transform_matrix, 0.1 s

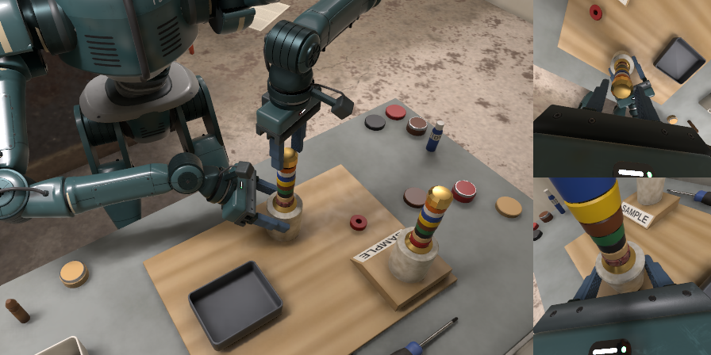R 448 167 70, 34 78 -53, 92 -40 1, 71. L 450 172 232, 0 0 -100, 46 -89 0, 46. Base. Camera 932 -81 784, -60 27 -75, 40 92 0
right matrix: 0.205 0.918 0.340 0.448 0.491 -0.397 0.775 0.167 0.847 0.009 -0.532 0.070; gripper: 0.071
left matrix: 0.888 0.460 0.005 0.450 0.460 -0.888 0.003 0.172 0.006 -0.001 -1.000 0.232; gripper: 0.046
base: 0.000 0.000 0.000

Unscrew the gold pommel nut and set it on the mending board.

right matrix: 0.204 0.917 0.342 0.448 0.491 -0.398 0.775 0.168 0.847 0.010 -0.532 0.070; gripper: 0.062
left matrix: 1.000 -0.010 0.006 0.450 -0.010 -1.000 0.001 0.172 0.006 -0.001 -1.000 0.232
